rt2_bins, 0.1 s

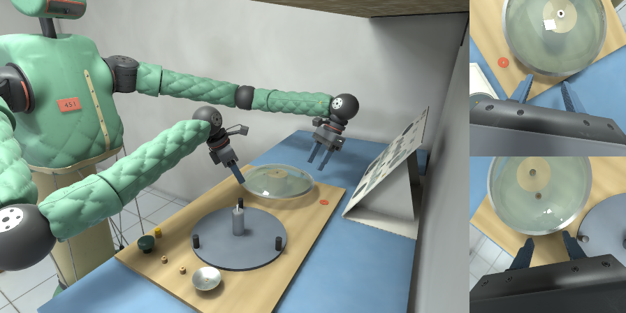R 695 152 912, 30 31 -90, 72 -69 0, 57. L 883 357 913, -29 -31 -91, -73 69 0, 57. Base. Camera 1123 -537 1325, -49 78 -39, 85 53 -3

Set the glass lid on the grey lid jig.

0 129 129 123 128 128 128 123 127 127 124 128 128 128 123 128 128 128
